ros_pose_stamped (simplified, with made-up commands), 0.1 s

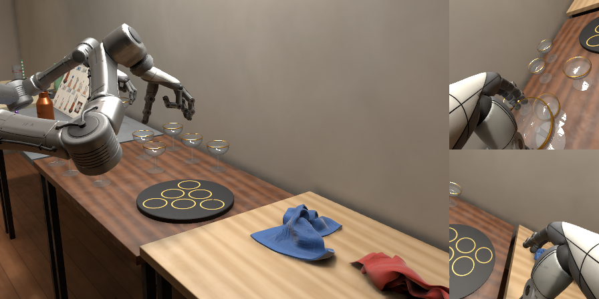R 586 -240 341, 0 0 -100, 100 0 0, 104, tips 9 -10 133, 26 112 135, 7 113 135, -11 43 71. L 592 455 236, 0 1 -100, -94 33 0, 77, tips 11 -2 134, 26 -96 136, 7 -95 135, -11 -46 61. Base. Camera 217 -1542 696, 36 88 -32, 92 -38 0
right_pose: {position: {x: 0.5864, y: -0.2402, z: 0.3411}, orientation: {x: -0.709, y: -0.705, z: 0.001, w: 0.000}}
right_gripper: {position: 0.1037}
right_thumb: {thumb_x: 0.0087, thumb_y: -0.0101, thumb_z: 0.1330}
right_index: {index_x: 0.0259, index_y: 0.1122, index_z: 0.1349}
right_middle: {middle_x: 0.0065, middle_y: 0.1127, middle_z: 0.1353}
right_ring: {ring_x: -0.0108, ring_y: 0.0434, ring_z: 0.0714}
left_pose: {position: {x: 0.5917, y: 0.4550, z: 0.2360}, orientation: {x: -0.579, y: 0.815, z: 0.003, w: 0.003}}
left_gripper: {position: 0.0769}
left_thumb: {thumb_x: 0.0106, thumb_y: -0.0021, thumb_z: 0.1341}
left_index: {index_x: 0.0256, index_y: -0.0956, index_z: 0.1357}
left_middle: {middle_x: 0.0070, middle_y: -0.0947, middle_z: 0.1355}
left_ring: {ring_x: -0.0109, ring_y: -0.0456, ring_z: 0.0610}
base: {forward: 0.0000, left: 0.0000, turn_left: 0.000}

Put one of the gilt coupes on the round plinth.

right_pose: {position: {x: 0.5862, y: -0.2403, z: 0.3411}, orientation: {x: -0.709, y: -0.705, z: 0.001, w: 0.001}}
right_thumb: {thumb_x: 0.0088, thumb_y: -0.0099, thumb_z: 0.1331}
right_middle: {middle_x: 0.0065, middle_y: 0.1127, middle_z: 0.1354}
right_ring: {ring_x: -0.0108, ring_y: 0.0434, ring_z: 0.0713}
left_pose: {position: {x: 0.6068, y: 0.3998, z: 0.2438}, orientation: {x: -0.551, y: 0.835, z: 0.001, w: -0.002}}
left_gripper: {position: 0.0620}
left_thumb: {thumb_x: 0.0104, thumb_y: -0.0187, thumb_z: 0.1340}
left_index: {index_x: 0.0246, index_y: -0.0855, index_z: 0.1357}
left_middle: {middle_x: 0.0070, middle_y: -0.0866, middle_z: 0.1346}
left_ring: {ring_x: -0.0109, ring_y: -0.0462, ring_z: 0.0598}
base: {forward: 0.0001, left: 0.0001, turn_left: 0.000}
